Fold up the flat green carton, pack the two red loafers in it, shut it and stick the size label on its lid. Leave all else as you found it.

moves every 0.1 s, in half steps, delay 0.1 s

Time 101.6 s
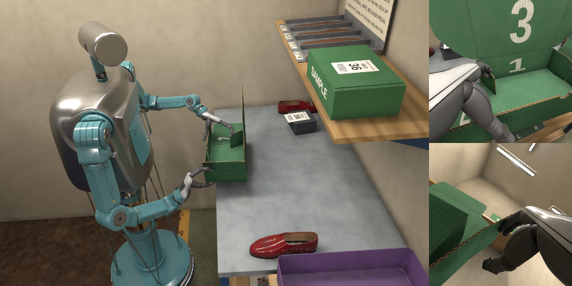C537 R480735511598499519499400498064t515507625i520586625m504587625e394724455 L486743589501576435400501501096t499511620i522366603m504369607e391713639

hold
R503506502513502501500i503501500 L497512501
R503510499527506502500e507508535 L498512503
R501512498534508502500e507508544 L499510506
R502512497537510501500e505508547 L500510507
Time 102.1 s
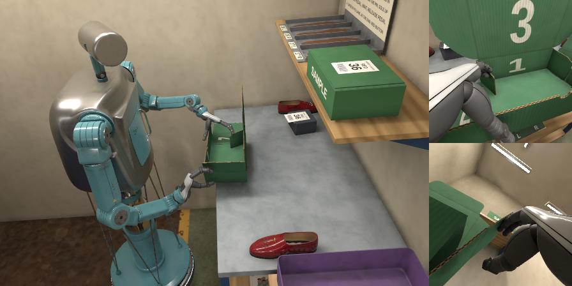C537 R480736510598497517499401489064t515507625i522586625m504587625e395725458 L486743589500576435400501501096t500511620i522366603m504369607e391713639

R501512494537510501500 L500510507
R501512494532508501500i499501500 L500508507
R501508498521506501500 L501506505
Ri498500500 L502500504
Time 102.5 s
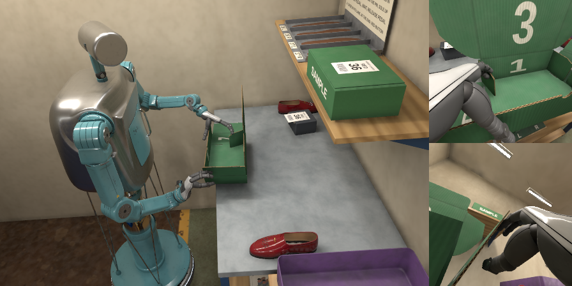C537 R480738509599494510498407464064t515507625i523586625m504587625e396726467 L485743590500576435400501501096t500511621i523368605m504371608e391713639

L504496505
L504494505500500504500
hold
hold
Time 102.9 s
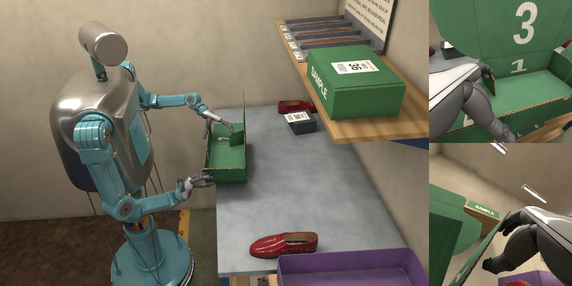C537 R481738509599494509498408461064t515507625i521586625m504587625e396726469 L486742591499577436400500501096t500510621i522369606m504372609e392712640

hold
hold
R499496506486498501500
R499490513471496501500
R499488518465494500500
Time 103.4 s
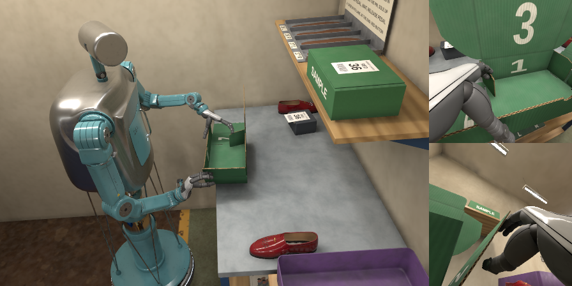C537 R481738509599494509498407464064t515507625i521586625m504587625e395726468 L486742591499577436400499501096t500510621i522369606m504372609e392712640

R499488518465494500500
R500488519465490500500
R501490517468488499500
R501494510479492499500 L500504500
